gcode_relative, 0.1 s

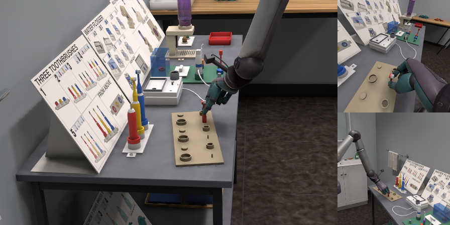R 520 -214 54, 49 -7 -87, -15 -99 0, 1, tips 15 35 125, 16 57 126, 6 44 74, -10 40 66, -22 39 60. Base. Camera 817 1308 718, -11 -91 -40, -99 14 -5

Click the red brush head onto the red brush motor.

G91 G1 X0.0 Y0.0 Z0.0 A0.0 B0.0 C0.0 S0.0
M100 (thumb) -0.1 4.2 -1.8
M100 (index) 0.9 -3.8 -1.6
M100 (middle) 0.0 0.0 -1.1
M100 (little) -0.2 0.0 -1.1
